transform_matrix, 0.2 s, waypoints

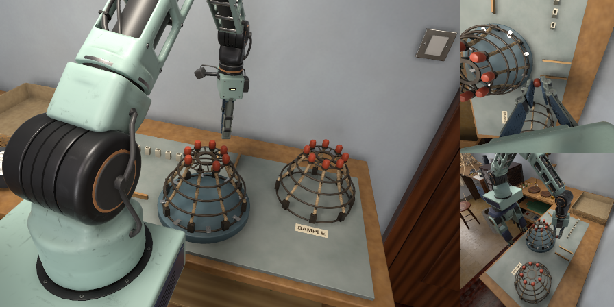R 591 -51 191, 1 0 -100, 93 37 1, 18. Base. Camera -218 -219 686, 81 15 -57, 23 -97 8
matrix: -0.370 0.929 0.009 0.591 0.929 0.370 0.002 -0.051 -0.001 0.009 -1.000 0.191; gripper: 0.018
base: 0.000 0.000 0.000

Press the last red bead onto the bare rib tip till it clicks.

matrix: -0.376 0.927 -0.003 0.498 0.927 0.376 0.008 -0.047 0.009 0.000 -1.000 0.255; gripper: 0.000
base: -0.001 0.000 0.000
